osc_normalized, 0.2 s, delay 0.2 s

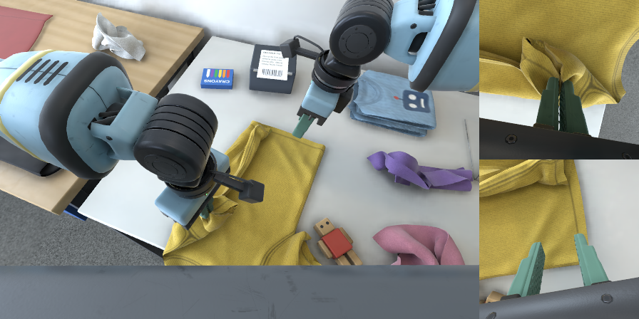R 515 -130 874, 5 14 -99, 91 -42 -2, 35. L 343 62 845, -1 -1 -100, -85 52 0, 4. Base. Head 0 58. Camera 197 0 1252, 52 0 -85, 0 -100 0

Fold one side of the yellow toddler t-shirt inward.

[0.000, 0.000, 0.000, 0.000, 0.000, 0.000, 0.36, 0.007, 0.022, -0.008, 0.008, -0.001, 0.061, 0.89, 0.000, 0.000, 0.000, 0.000, 0.000]
